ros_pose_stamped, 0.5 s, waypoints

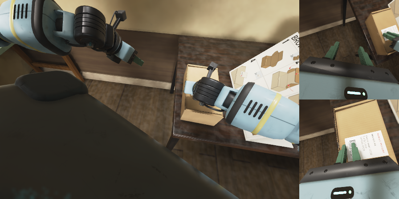R 599 82 107, 63 26 -73, 41 -91 2, 16. L 482 325 232, 60 -7 -79, -13 -99 -1, 60. Base. Head 35 57. Camera 182 40 563, 45 31 -84, 58 -82 0
right_pose: {position: {x: 0.5991, y: 0.0822, z: 0.1073}, orientation: {x: -0.909, y: -0.197, z: -0.360, w: 0.066}}
right_gripper: {position: 0.0162}
left_pose: {position: {x: 0.4816, y: 0.3251, z: 0.2319}, orientation: {x: 0.945, y: -0.064, z: 0.320, w: 0.016}}
left_gripper: {position: 0.0596}
base: {forward: 0.0000, left: 0.0000, turn_left: 0.000}
head: {pan: 0.614, tilt: 0.993}

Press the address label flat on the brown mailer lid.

right_pose: {position: {x: 0.6125, y: 0.0502, z: 0.1184}, orientation: {x: -0.912, y: -0.194, z: -0.355, w: 0.065}}
right_gripper: {position: 0.0282}
left_pose: {position: {x: 0.4823, y: 0.3252, z: 0.2317}, orientation: {x: 0.945, y: -0.064, z: 0.320, w: 0.016}}
base: {forward: -0.0001, left: -0.0001, turn_left: 0.000}
